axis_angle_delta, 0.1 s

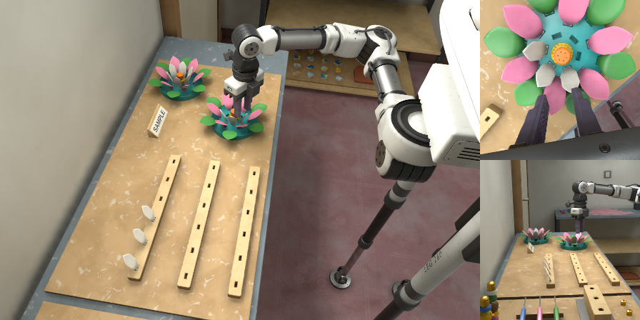R 629 -224 908, 1 1 -100, -57 -82 -1, 30. Base. Camera 534 580 1652, 7 -63 -77, -99 -16 4

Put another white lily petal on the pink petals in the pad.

position: 2.5 4.7 1.2; rotation: -0.03 0.00 -1.00 17.6; gripper: 4.2
base: 0.0 0.0 0.0
